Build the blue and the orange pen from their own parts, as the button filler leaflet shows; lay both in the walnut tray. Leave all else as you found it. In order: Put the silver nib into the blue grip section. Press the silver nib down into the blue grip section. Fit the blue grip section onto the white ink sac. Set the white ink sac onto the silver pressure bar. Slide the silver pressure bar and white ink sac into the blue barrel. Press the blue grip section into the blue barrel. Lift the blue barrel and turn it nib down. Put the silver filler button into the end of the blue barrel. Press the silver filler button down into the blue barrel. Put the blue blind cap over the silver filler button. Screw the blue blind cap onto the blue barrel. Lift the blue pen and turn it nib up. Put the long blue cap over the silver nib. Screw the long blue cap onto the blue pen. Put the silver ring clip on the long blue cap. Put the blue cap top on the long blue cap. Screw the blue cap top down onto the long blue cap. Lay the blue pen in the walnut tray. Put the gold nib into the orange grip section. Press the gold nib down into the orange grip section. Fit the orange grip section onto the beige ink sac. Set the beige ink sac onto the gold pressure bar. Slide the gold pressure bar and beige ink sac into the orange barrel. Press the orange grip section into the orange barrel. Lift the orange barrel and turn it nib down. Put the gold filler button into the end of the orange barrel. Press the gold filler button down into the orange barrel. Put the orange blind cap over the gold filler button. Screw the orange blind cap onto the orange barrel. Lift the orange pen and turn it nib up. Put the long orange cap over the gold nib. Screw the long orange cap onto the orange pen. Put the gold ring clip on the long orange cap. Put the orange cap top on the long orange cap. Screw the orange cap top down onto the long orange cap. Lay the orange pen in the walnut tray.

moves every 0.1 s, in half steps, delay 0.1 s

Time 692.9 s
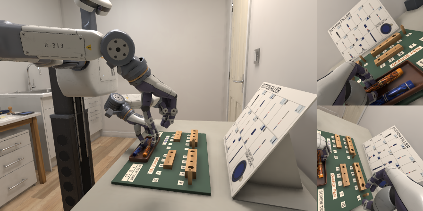C512 R497540369500600500585499553025t515527625i523566625m506566625r490540566l478539559e398486338 L487577424524597491405526518013t516467624i523440625m506440625r490457556l478458551e494541505

L502498500m501499500e493508503
L500496500t499503500m501499501e496504501
Le509488495
L500498500t500500499m500501500e520472489
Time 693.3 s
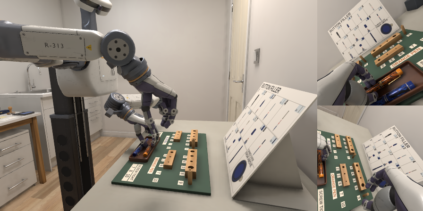C512 R498540369500600500585499553025t515527625i523566625m506566625r490540566l478539559e398486338 L487577424525597492405526518015t515470625i523439625m507439625r490457556l478458551e493541505

L502496500t500507500i500492500m499492500r500501502l500501501e518474488
L500484500t500506500r500503503l501503503
L500470502i500492500r500502506l501502505e511482494
L501456508i501497500r500501504e515478496
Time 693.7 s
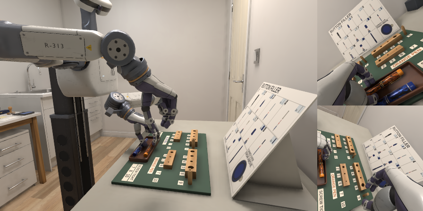C512 R498540369500600500585499553025t515527625i523566625m506566625r490540566l478539559e398486338 L487575425525597492405526518026t515474624i523434625m507433625r490459558l478460552e496537503

L504446517l500500502e526462500
L508438529r500500502l500500502e555408494
L510434540r500500502e568366490
L513430550r500500502e561358499
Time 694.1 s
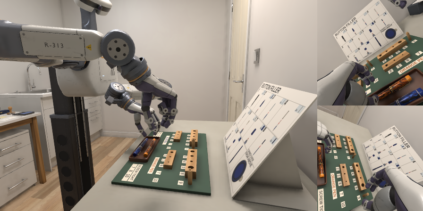C512 R497540369500600500585499553025t515527625i523566625m506566625r490540566l478539559e398486338 L488564428525596491405526519030t515476624i524431625m506431625r490460562l478461556e503526503

L512422556502500500500r500500502l501500502e549366513
L511428552r500500502e533394521
L508444540r500500502e519428521
L505468521l500500501e510460514
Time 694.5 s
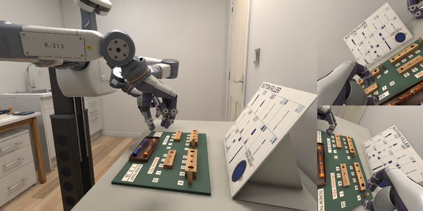C512 R497540369500600501585499553025t515527625i523566625m506566625r490540566l478539559e398486338 L490549439525596491405526519031t515476624i524431625m506431625r490460565l479461558e513499505

L503488508
hold
hold
hold
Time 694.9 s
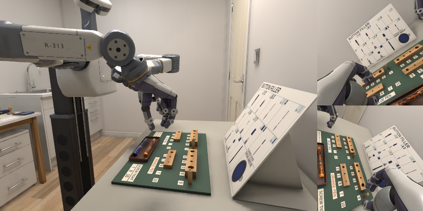C512 R497540369500600501585499553025t515527625i523566625m506566625r490540566l478539559e398486338 L491545442525596492405526519031t515476624i524431625m506431625r490460566l479461559e515494507

L498500500
hold
hold
hold
hold
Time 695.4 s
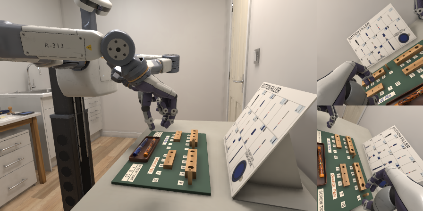C512 R497540369500600500585499553025t515527625i523566625m506566625r490540566l478539559e398486338 L491545442525597492405526519031t515476624i524431625m506431625r490460566l479461559e515494506

hold
hold
hold
hold
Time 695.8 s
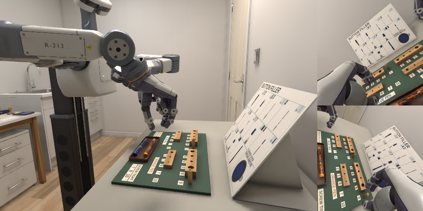C512 R497540369500600500585499553025t515527625i523566625m506566625r490540566l478539559e398486338 L491545442525597492405526519031t515476624i524431625m506431625r490460566l479461559e515494506

hold
hold
hold
hold
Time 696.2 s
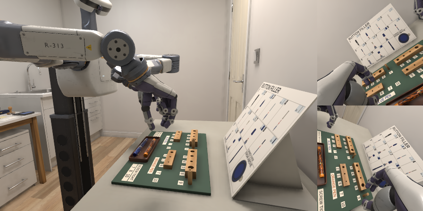C512 R497540369500600500585499553025t515527625i523566625m506566625r490540566l478539559e398486338 L491545442525597492405526519031t515476624i524431625m506431625r490460566l479461559e515494506

done
